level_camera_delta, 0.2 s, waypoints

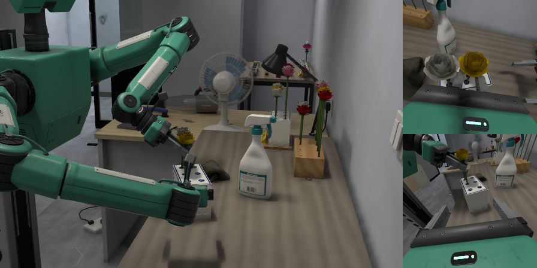R -34 493 1144, 1 25 97, 100 -2 -1, 110. L -42 445 1321, 81 58 -7, -10 1 -100, 26. Base. Camera 630, 0 29 96, 100 -1 0

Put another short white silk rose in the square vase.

R500500500 L470479503500500500500 B500500500
